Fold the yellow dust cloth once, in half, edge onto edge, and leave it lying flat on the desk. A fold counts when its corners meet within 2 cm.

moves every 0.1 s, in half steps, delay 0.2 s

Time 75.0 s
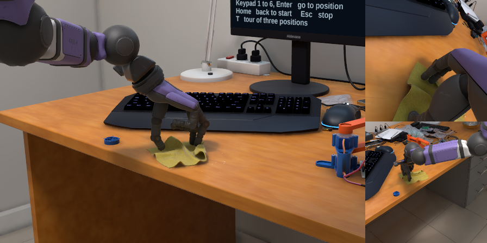C515 R495590546500600497594501534047t515517621i523578623m506581622r492531575l483531566e441524466

Rt500498501i500498500m500499501r500499496l501499496
Rt500498500i500498500m500498500r500499496l500500497
Ri500498500m500498500r500500496l500501500
R501504497t500499500i500497500m500497500r500500499l500501502
Ri500498500r500500501
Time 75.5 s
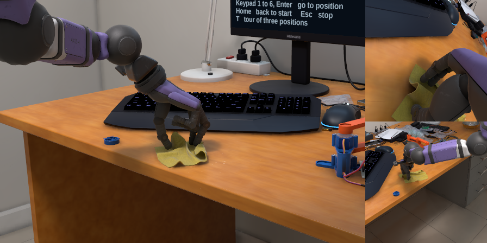C515 R496590547500600497594501533040t515520621i523573623m506576622r492529570l483531561e441524467

R502504499t500492502i501506501m500506502r500501502l500501504
R503504498t499480502i501520499m500520502r500501503l500501505
R506506499t500476501i501529496m500527500r499500505l499501505
R505506497t500475498i500523495m500524498r499500505l499501504
R503508498t501479497m500516498r500501503
R503506501t501484497r500501502l500501502
R505504501t501489498i500501500m500506499l500500503
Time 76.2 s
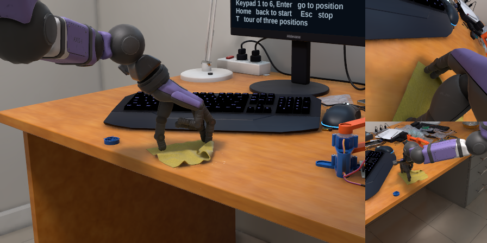C515 R497590547500600497594501533092t515495622i524602620m506603623r491530576l482532567e442523467

R505502501t500498500
R505502501t500502501
R505502501t500505501m500501500
R507502500t500505501m500499500
R507502500t500505501m500498501
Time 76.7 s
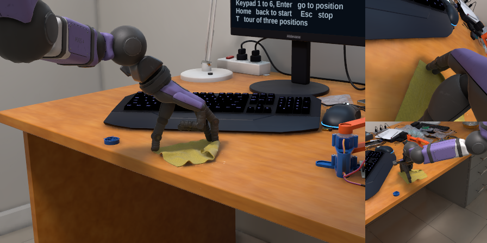C515 R498591548500600497594501533093t515484621i524604619m506609622r491531578l482532570e442523468

R505502501t499504501m500497501
R505502501t499504500
R504502500499500498500m500498500
R504504500t500503500
R505504501m500499500
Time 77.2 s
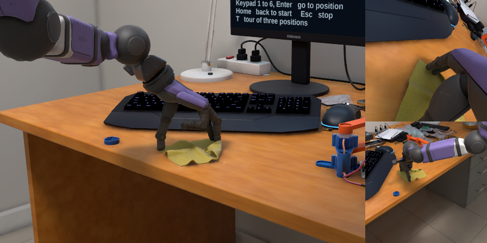C515 R500590548500600497594501533093t515490622i524604619m506606623r491531578l482532570e443523469

R507502500m500499500
R507502500
R505504501502500499500t501501501
R505504501
R504504500
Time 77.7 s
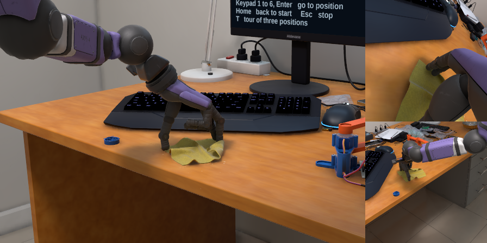C515 R501590548501600496594501533093t514491621i524604619m506605623r491531578l482532570e444522470

hold
R502502499m500500501
Rt502503501
hold
Rm500501500
R500500500t501503501
R500490500
R500478500
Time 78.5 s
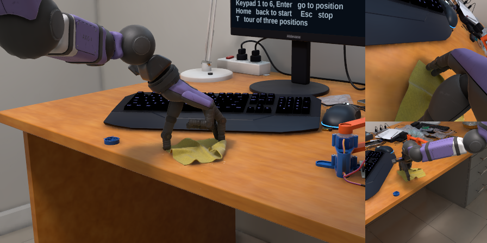C515 R502590549501600497594500533093t515489622i524604619m506605623r491531578l482532570e444522470

R500470500t500501500
R500472500t500499499
R500484500t499498499
hold
hold
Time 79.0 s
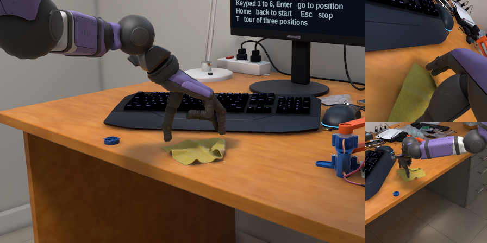C515 R502584549501600497594500533093t516492622i524604619m506605623r491531578l482532570e444522470

hold
R501486495t500508500i500493502m500492499
R502472485t500513500i500489503m500488499
R504468467t500512500m500489500
R503474450501498502500t500512500i500493502m500488500
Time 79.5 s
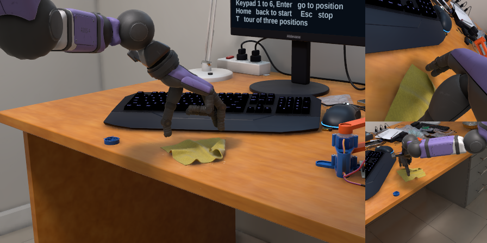C515 R502581547501600497594500533085t515498622i524598621m506598623r491531578l482532570e444523469

R503482431503498501500t500511500i500488501m500488500
R504490425503498501500t500509500i500483501m500488500
R502496433t500507500m500488500
R503498447501498502500t500505500i500489500m500489500
R503500461t500505500i500495500m500495500
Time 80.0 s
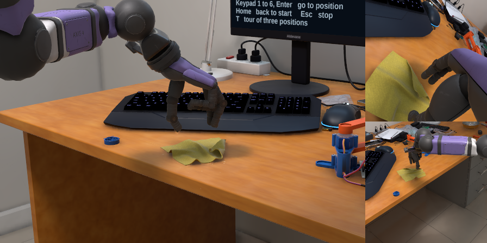C515 R503577531500600499594500535050t515513622i524578623m506579623r491531578l482532570e441528454

R501502471t500506500i500497500m500497500
R500502488t500501500i500498500m500499500
Rt500501499i499496499m500496499r500500499l501500500
Rt500502500i499500500m500499500r500501500l500500501
R500500500t500503500i500499500m500499500r500500499l500500501
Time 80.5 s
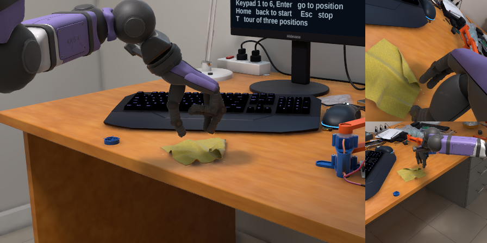C515 R503577524500600500593500536038t515519622i524571623m506572623r491531578l482532570e440530448

R500500500t500509499i500497500m500497500r500499497l501500499
R499502505500506500500t500502500i501500500m501500500r500500499l501500500
R497504511499512498500i500502500m500502500r500500501
R496506516499518498500i500503500r500500501
R493512520497524499500
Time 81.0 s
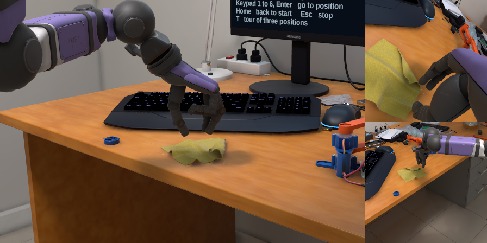C515 R503577526500600499595500532032t515524622i524570623m507571623r491531578l482532570e440529450

R493514523497528499500
R492516526497530499500l500501501
R493520520497530499500
R495520519497528499500
R495520512497526499500
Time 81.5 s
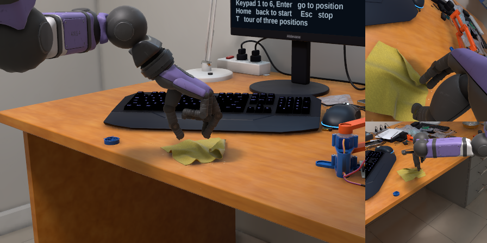C515 R501581531500600497600500506034t515523622i524572623m506572623r491531578l482532570e441524465

R498516508497520499500
R499514503497514499500
R500510500499510498500
R500506500500506500500
hold
